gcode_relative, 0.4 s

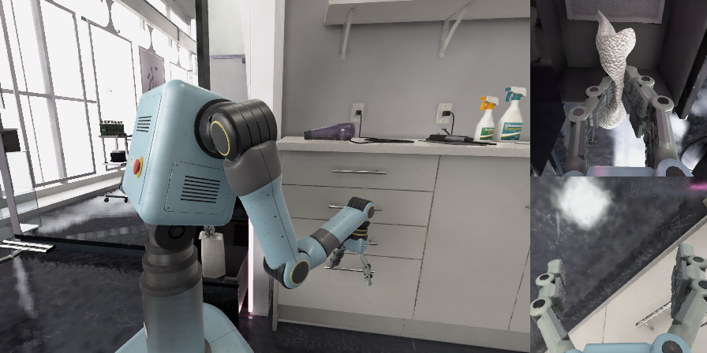R 498 -241 490, -9 0 -100, 0 100 0, 104. L 290 386 444, 0 0 -100, -71 -71 0, 8. Camera -159 -633 968, 59 78 -20, 80 -60 2

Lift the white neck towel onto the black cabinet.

T2 G91 G1 X1.2 Y-0.9 Z5.8 A0.0 B0.0 C0.0 S5.2
